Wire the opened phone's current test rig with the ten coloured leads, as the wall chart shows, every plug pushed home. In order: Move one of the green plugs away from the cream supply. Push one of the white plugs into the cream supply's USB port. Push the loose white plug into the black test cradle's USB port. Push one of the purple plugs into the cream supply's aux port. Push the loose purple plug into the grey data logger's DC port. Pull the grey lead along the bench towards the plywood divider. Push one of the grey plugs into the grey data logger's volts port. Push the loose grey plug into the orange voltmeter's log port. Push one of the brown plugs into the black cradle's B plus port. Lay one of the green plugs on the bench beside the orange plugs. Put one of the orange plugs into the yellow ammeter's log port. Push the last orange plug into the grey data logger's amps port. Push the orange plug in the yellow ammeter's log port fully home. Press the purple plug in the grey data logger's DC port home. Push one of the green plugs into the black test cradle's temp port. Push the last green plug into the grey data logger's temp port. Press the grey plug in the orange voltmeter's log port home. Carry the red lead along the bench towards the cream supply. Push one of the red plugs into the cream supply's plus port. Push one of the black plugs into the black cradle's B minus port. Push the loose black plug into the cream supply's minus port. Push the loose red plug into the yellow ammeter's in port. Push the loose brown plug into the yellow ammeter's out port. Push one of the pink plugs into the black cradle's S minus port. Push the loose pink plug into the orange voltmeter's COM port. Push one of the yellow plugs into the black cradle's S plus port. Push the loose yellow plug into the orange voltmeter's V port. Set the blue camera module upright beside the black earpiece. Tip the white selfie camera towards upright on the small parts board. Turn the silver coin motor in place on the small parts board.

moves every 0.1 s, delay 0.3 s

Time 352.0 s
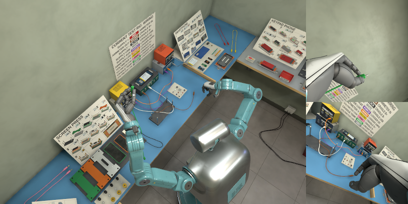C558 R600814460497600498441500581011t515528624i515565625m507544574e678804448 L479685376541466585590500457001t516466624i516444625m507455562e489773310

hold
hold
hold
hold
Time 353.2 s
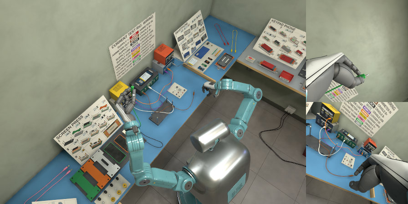C558 R600814460497600498441500581011t515528624i515565625m507544574e678804448 L479685376541466585590500457001t516466624i516444625m507455562e489773310

hold
hold
hold
hold
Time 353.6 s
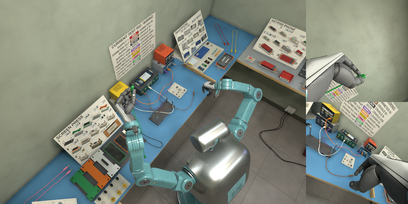C558 R600814460497600498441500581011t515528624i515565625m507544574e678804448 L479685376541466585590500457001t516466624i516444625m507455562e489773310

hold
hold
hold
hold
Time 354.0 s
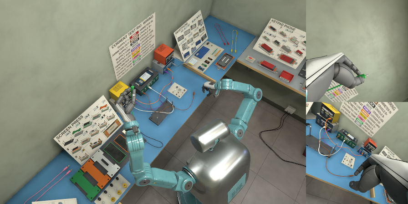C558 R600814460497600498441500581011t515528624i515565625m507544574e678804448 L479685376541466585590500457001t516466624i516444625m507455562e489773310

hold
hold
hold
hold
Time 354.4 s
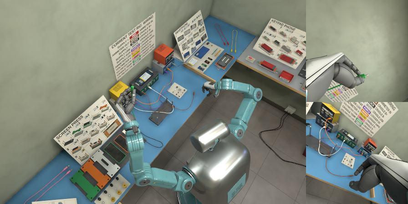C558 R600814460497600498441500581011t515528624i515565625m507544574e678804448 L479685376541466585590500457001t516466624i516444625m507455562e489773310

hold
hold
hold
hold
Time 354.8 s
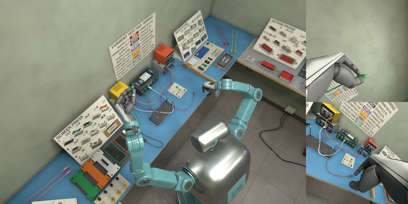C558 R600814460497600498441500581011t515528624i515565625m507544574e678804448 L479685376541466585590500457001t516466624i516444625m507455562e489773310

hold
hold
hold
hold
